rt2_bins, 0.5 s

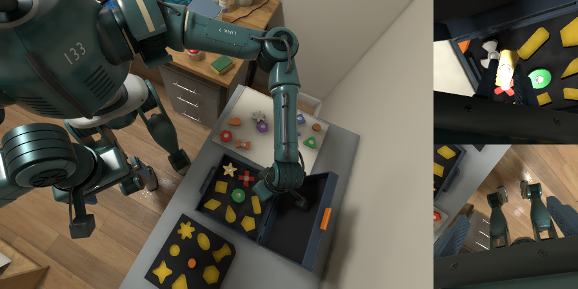R 352 9 293, 0 0 -100, 0 -100 0, 110. L 501 351 71, 0 0 -100, 11 -99 0, 23. Base. Camera 517 155 731, -32 18 -93, 47 88 1

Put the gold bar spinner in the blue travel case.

0 128 128 128 128 128 128 0 148 104 125 129 128 59 254 128 128 128
